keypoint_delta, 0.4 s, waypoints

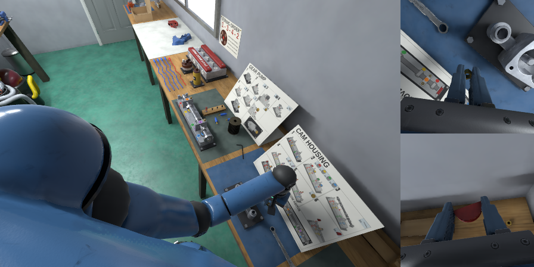R 778 677 -78, 67 59 45, 48 13 -87, 46. L 290 771 238, 5 99 -8, -78 9 62, 12. Base. Camera 846, 0 78 63, 100 0 0

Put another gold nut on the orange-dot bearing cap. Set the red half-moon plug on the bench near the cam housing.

R430426558464466540484461580 L484479532518497477504498501 B500500500
